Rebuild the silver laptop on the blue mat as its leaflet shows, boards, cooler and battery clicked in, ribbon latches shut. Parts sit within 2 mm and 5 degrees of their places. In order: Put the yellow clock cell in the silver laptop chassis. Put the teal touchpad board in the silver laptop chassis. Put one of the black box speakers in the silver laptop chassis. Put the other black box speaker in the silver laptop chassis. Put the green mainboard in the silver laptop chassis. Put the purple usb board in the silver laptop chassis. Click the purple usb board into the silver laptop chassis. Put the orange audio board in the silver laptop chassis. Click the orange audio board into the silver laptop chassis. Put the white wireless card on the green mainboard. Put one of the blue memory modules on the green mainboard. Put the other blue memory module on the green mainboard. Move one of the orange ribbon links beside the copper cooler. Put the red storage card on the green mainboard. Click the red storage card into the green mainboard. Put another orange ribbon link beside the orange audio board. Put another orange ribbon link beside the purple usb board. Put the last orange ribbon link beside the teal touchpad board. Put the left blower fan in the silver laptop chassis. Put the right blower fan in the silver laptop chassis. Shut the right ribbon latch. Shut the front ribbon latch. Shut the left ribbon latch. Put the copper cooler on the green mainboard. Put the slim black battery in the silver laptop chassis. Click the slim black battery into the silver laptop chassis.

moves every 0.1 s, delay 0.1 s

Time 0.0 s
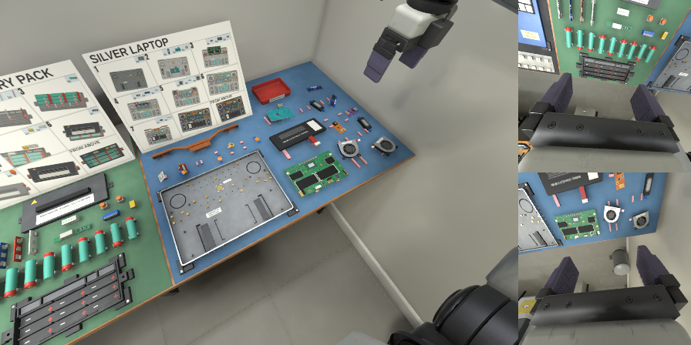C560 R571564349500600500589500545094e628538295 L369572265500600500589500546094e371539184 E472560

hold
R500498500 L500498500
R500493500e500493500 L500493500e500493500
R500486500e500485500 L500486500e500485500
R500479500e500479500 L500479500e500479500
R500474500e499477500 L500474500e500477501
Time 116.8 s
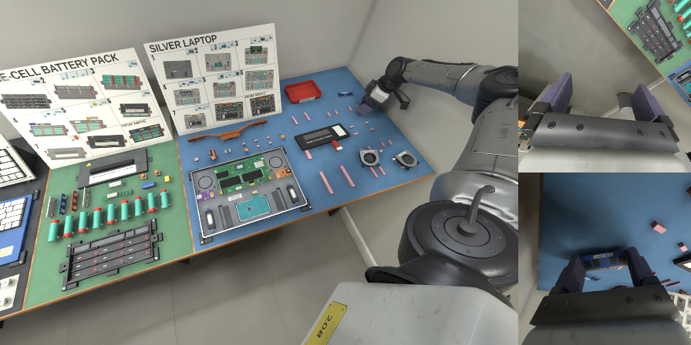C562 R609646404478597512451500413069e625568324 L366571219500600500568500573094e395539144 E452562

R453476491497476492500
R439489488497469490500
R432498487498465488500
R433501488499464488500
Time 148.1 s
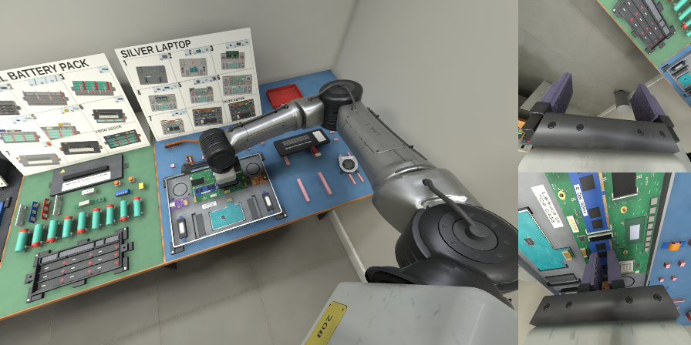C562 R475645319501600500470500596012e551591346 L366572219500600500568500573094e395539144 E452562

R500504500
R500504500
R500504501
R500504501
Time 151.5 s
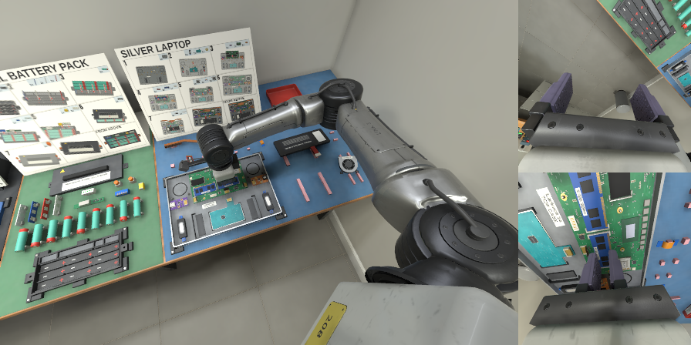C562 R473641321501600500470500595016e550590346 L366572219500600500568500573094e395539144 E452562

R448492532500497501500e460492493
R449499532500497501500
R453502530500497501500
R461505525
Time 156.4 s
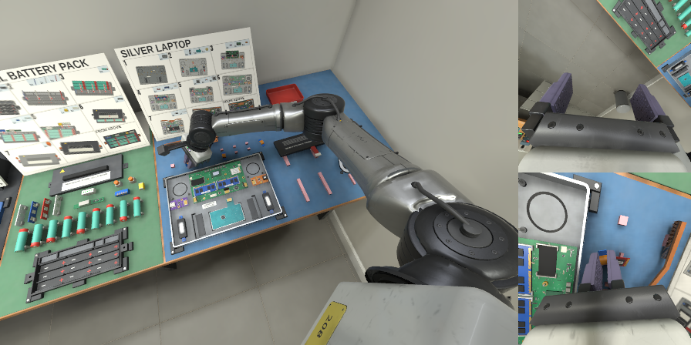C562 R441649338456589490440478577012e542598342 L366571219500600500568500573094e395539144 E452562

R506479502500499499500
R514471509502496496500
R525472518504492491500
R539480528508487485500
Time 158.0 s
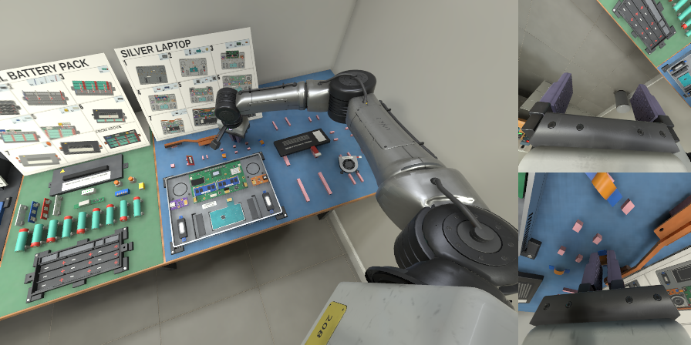C562 R480650367505599513407500537012e557586348 L366572219500600500568500573094e395539144 E452562

R500504500
hold
hold
hold
R500500500500500500506
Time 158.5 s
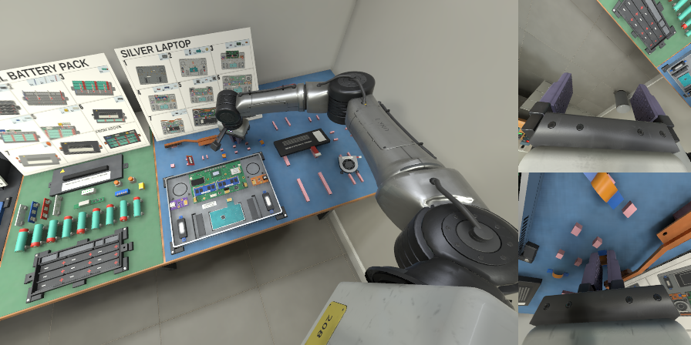C562 R480651367505599513407500537012e557587347 L366572219500600500568500573094e395539144 E452562

hold
hold
hold
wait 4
R500488499
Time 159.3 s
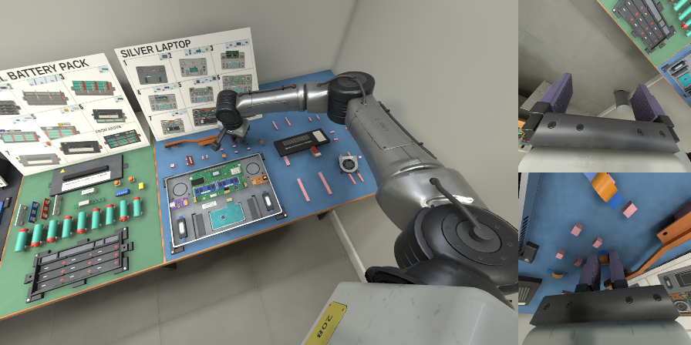C562 R480651367505599513407500537018e557587347 L366572219500600500568500573094e395539144 E452562

R499476498500501500500
R497468498501508500500
R494469496502518499534e492486502
R490478493502529498500e484491500
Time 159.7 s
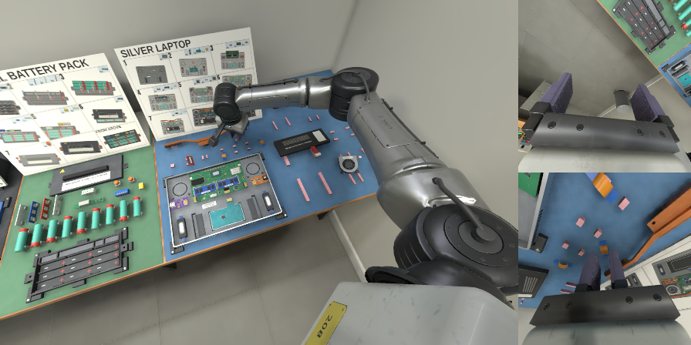C562 R480643366506599513409500541018e557584348 L366572219500600500568500573094e395539144 E452562

R487490491502538497500e476498498
R487498491502542496500e474504496
R487499491502542496500e472502496
R487498490502542496500e474503495
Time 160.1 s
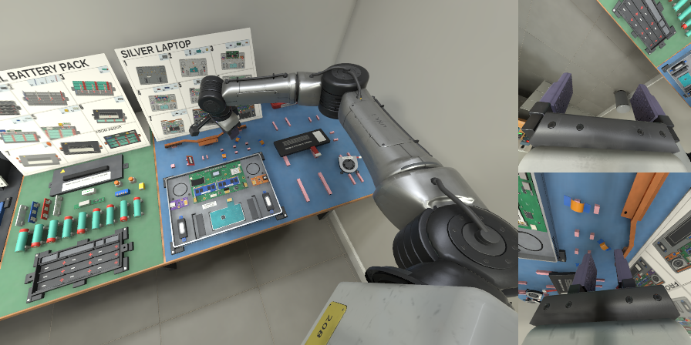C562 R475637363516598511439501579035e549582348 L366572219500600500568500573094e395539144 E452562

R487498490501542495500e473504494
R486498489500542495500
R486499489500542496500
R486499489499543496500
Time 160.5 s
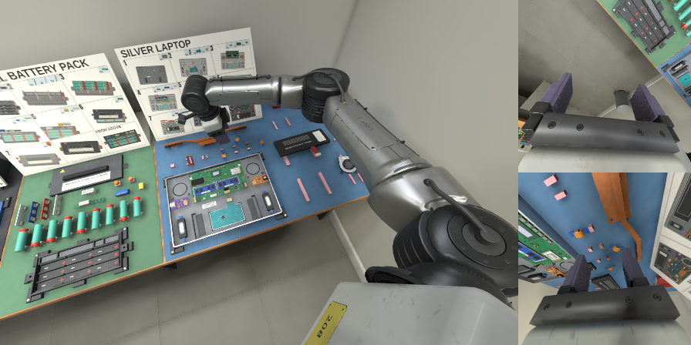C562 R470636359526597500494501600052e538583345 L366572219500600500568500573094e395539144 E452562

R486500489498543496500
R485499489498542496500
R484500488497542497500e489505495
R484500488497542497500e492505496
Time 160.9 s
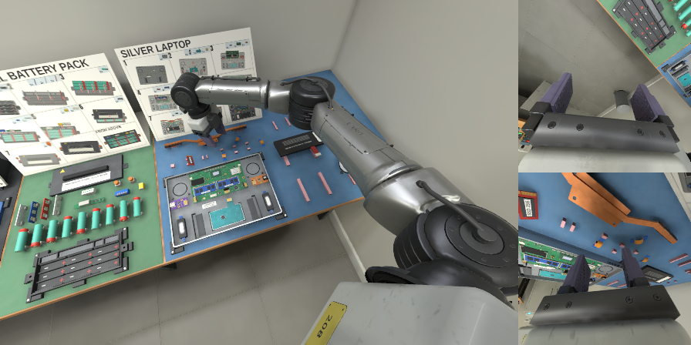C562 R464636354526595482552502585052e531587343 L366572219500600500568500573094e395539144 E452562

R483500489496542497500e496506496
R483500490496542498500e500507498
R482500490496542499500e505508499
R482501490496543500500e509509501
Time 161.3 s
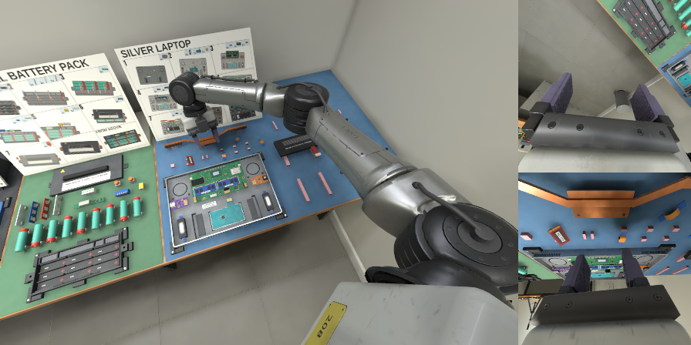C562 R457636350513593465591502540052e529589341 L366572219500600500568500573094e395539144 E452562

R482501490495543501500e512509502
R482501491495542501500
R482500492496542501500
R482501493496542502500
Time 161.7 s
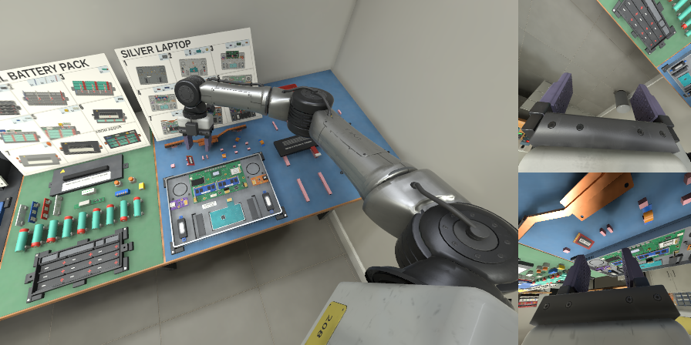C562 R449637346489590459598504481052e533593342 L366572219500600500568500573094e395539144 E452562

R482501493496542503500
R483502494497540504500
R485501495498537504500
R488502496498532503500e509503502
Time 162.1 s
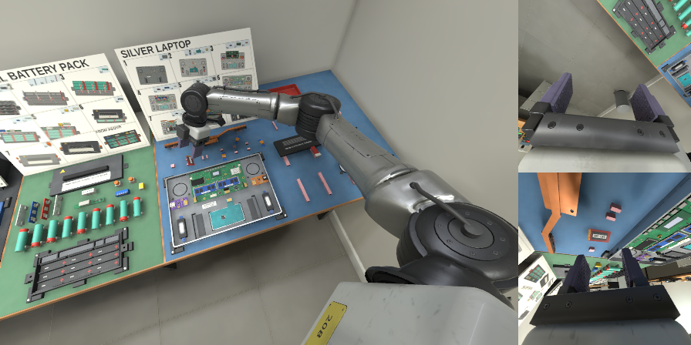C562 R442637343463588469571504430052e539597342 L366572219500600500568500573094e395539144 E452562

R490503497498525502500e505501501
R493507498499517502500
R496510499500510501500
R499509499500505500500
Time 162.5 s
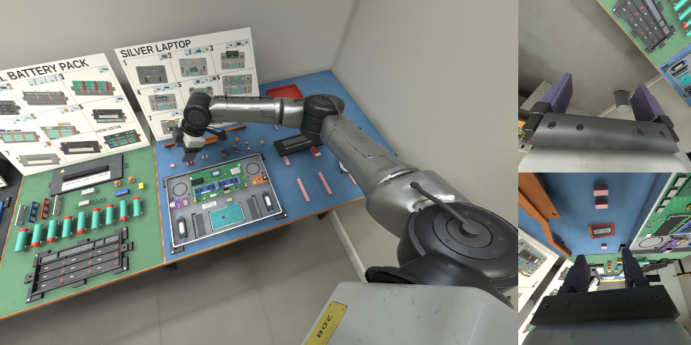C562 R437638342451585483540505409052e541598342 L366572219500600500568500573094e395539144 E452562

hold
hold
hold
hold
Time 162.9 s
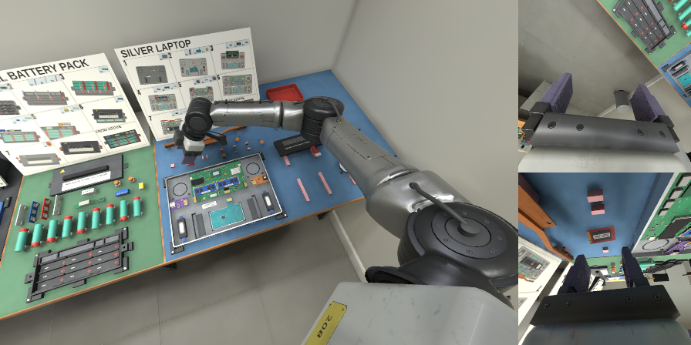C562 R437641342450585485536505407052e542599342 L366572219500600500568500573094e395539144 E452562

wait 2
R503504502498500504500
R506507503497500508500
R504509502
R498508499499500503500
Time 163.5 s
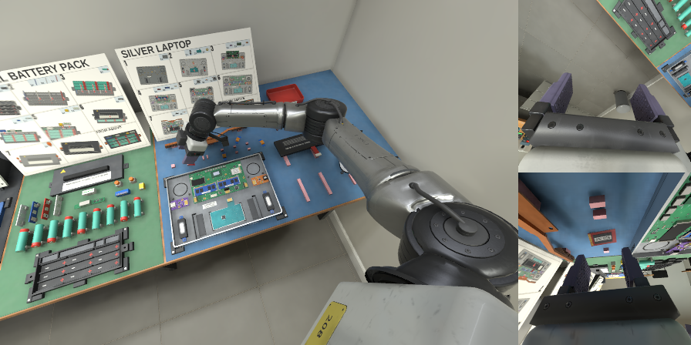C562 R438642342446582483536505407052e545601342 L366572219500600500568500573094e395539144 E452562

R493508497
R492510497
R494509498
R496507499
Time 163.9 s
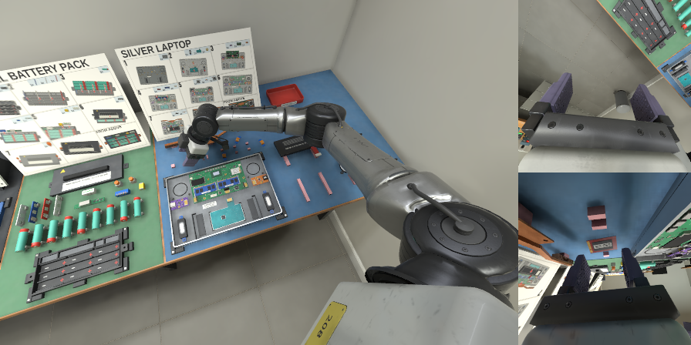C562 R436645342444581482536505407052e544604341 L366572219500600500568500573094e395539144 E452562

R497504500
R498502499
R499501499
hold
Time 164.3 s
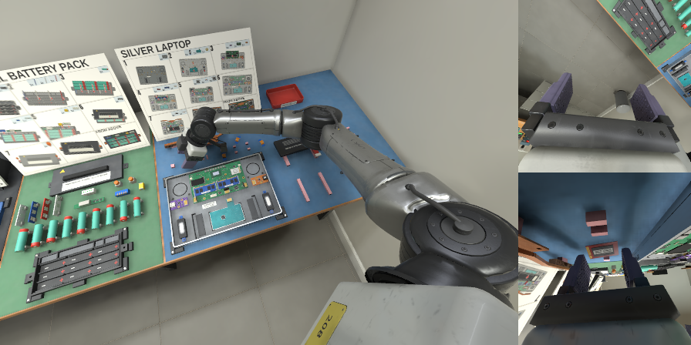C562 R435648341444581482536505407052e542605340 L366572219500600500568500573094e395539144 E452562

R500500500500500500485
R500500500
hold
hold
hold
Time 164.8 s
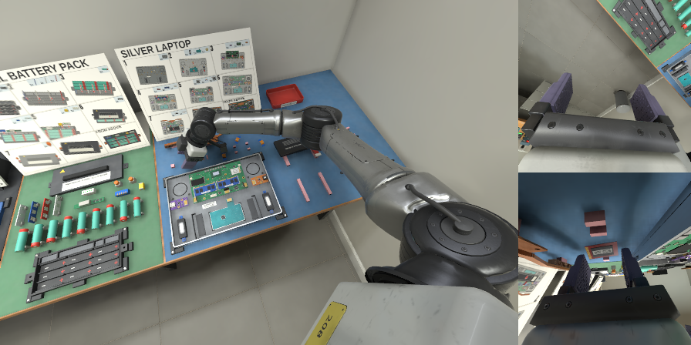C562 R435648341444581482536505407046e542605340 L366572219500600500568500573094e395539144 E452562

hold
hold
hold
R503489501
R505478501500498500500
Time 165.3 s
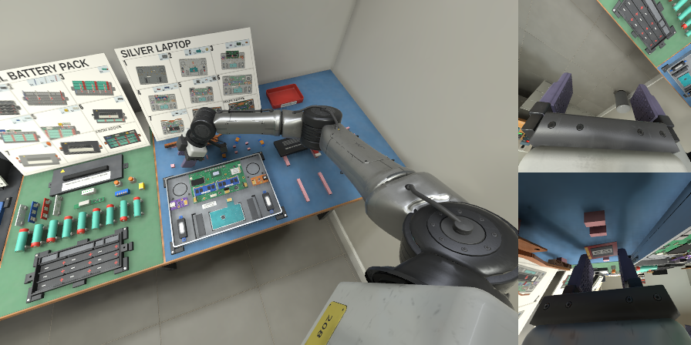C562 R435648341444581482536505407041e542605340 L366572219500600500568500573094e395539144 E452562

R505473500501490499500
R504477497501479497500
R504486493502469496500
R505494492503463496500
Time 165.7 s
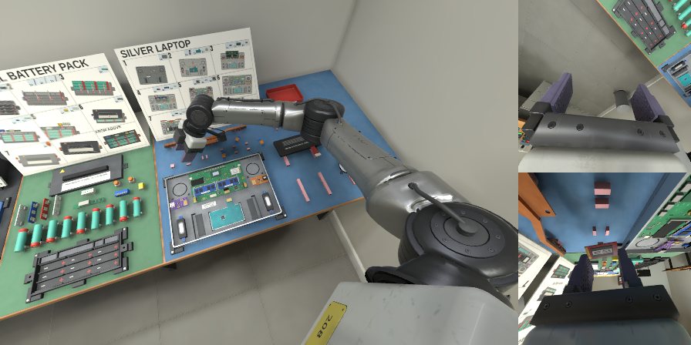C562 R437638341450582473554505416041e542600341 L366572219500600500568500573094e395539144 E452562

R506499492504460496500e474488497
R506500493504459496500
R506500494505459497500
R506500493505459498500
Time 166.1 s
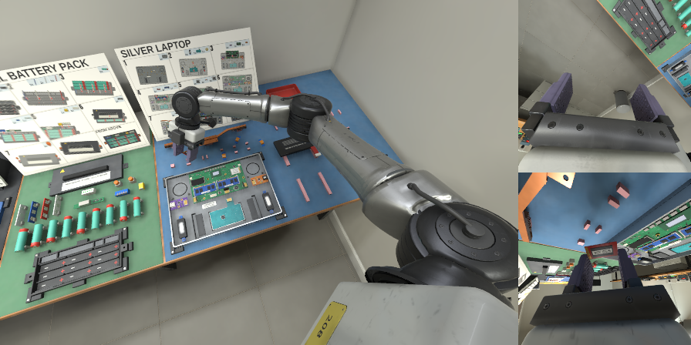C562 R440637337476586456591504458041e532596340 L366572219500600500568500573094e395539144 E452562

R507500494506458499500
R506500495506458499500
R506500496506459500500
R505500496506459501500
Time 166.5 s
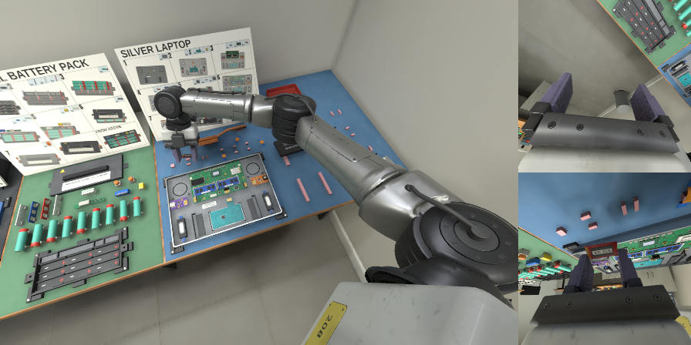C562 R442637335504590457599504516041e521593337 L366572219500600500568500573094e395539144 E452562

R506501497506459502500e486488496
R505501497505459502500
R504500498505460503500
R503500497504459504500
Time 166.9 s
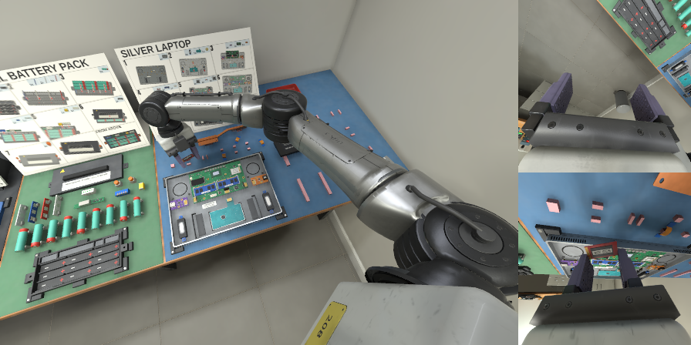C562 R444637334522593472573503568041e515589335 L366572219500600500568500573094e395539144 E452562

R503500497503459504500
R503501498503460504500
R503500498502460505500
R502500498501459506500e507492506
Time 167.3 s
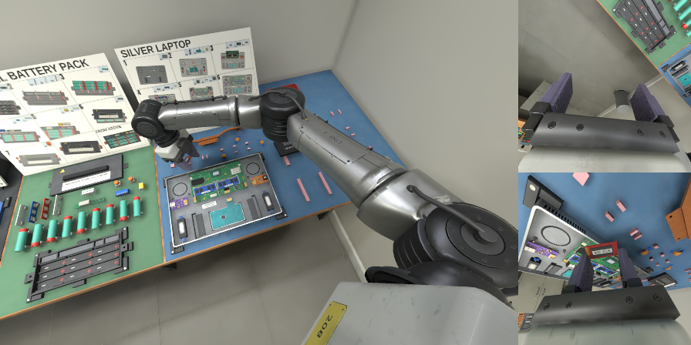C562 R446637333527596492524502597041e514587335 L366572219500600500568500573094e395539144 E452562

R502500497500459506500
R501500497500460506500
R501500496499460505500
R501500496498459505500
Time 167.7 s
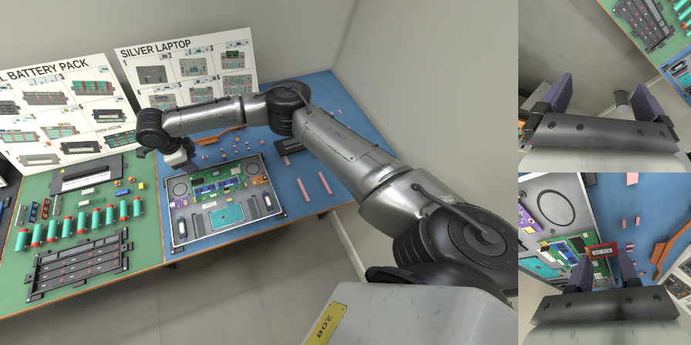C562 R446637332520598506466501594041e517585337 L366571219500600500568500573094e395539144 E452562

R501501496497459505500
R501501495497460505500e513496507
R501501495496460504500e511495506
R501500495496459503500
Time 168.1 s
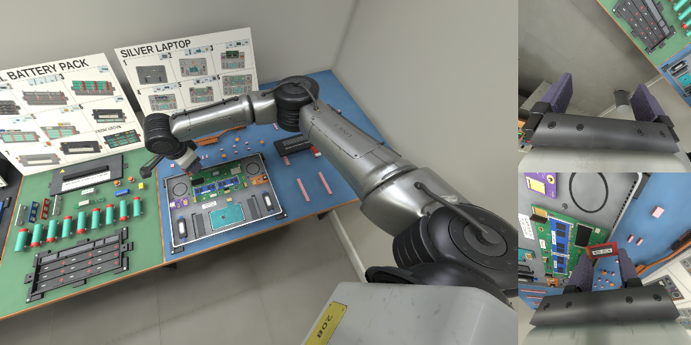C562 R447638330508599511420500560041e522584340 L366571219500600500568500573094e395539144 E452562

R501501494495459502500
R501501494495460502500
R502501494495462501500
R502502495495465501500
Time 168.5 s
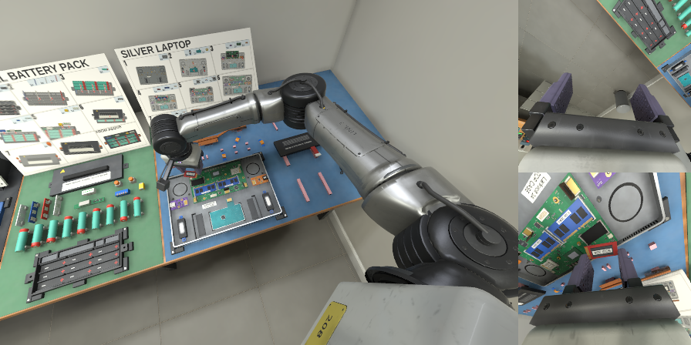C562 R447638327500600506400499506041e526583342 L366572219500600500568500573094e395539144 E452562

R502507496496472500500
R501513497497480500500
R500516498499490500500
R500516499500496500500
